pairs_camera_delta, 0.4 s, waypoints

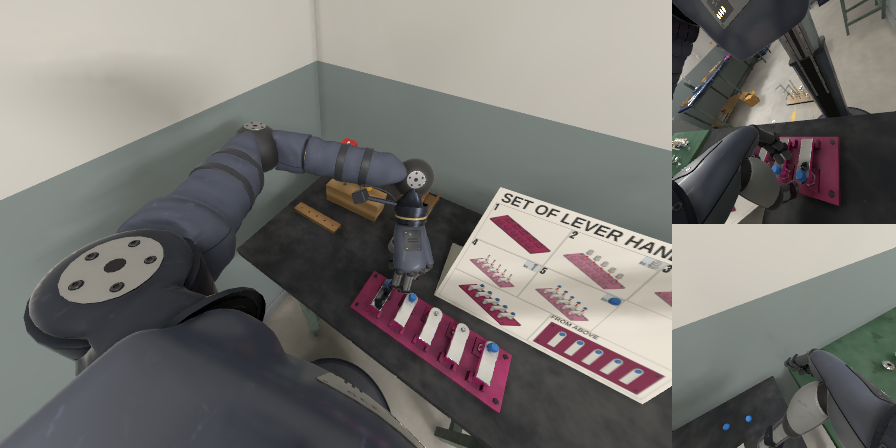R 828 174 285, -25 -5 97, 97 -4 24, 96, tips 15 -12 123, 21 106 124, 4 106 125, -13 107 122, -28 104 102. L 134 115 515, 0 61 79, -2 -79 61, 31, tips 15 -24 124, 24 -69 125, 6 -70 125, -10 -42 62, -21 -40 56. Base. Head 35 52. Camera 1460, 0 -61 -79

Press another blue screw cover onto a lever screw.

R: position x=+0 y=+0 z=+0 index index_x=+0 index_y=+0 index_z=+0 ring ring_x=+0 ring_y=+0 ring_z=+0 | L: position x=+0 y=-22 z=-29 rotation rx=+0.0 ry=-0.1 rz=+0.0 grip=+1 thumb thumb_x=+0 thumb_y=+0 thumb_z=+0 index index_x=+0 index_y=+0 index_z=+0 middle middle_x=+0 middle_y=+0 middle_z=+0 ring ring_x=-1 ring_y=+0 ring_z=+2 little little_x=+0 little_y=+0 little_z=+3
